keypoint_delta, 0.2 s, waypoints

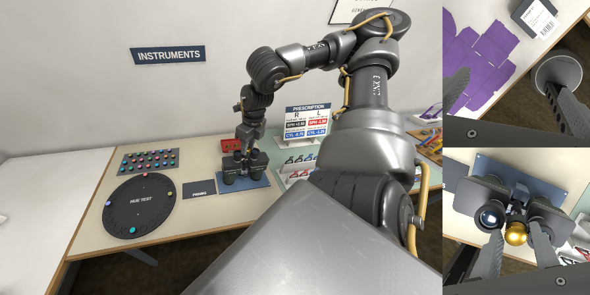R 100 397 404, 0 100 0, 71 0 71, 34. L -613 195 -164, 0 100 0, 78 0 63, 110. Base. Head -39 44. Camera 1464, 0 70 72, 100 0 0

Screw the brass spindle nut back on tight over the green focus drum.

R500500500526500486475500515 L500500500 B500500500
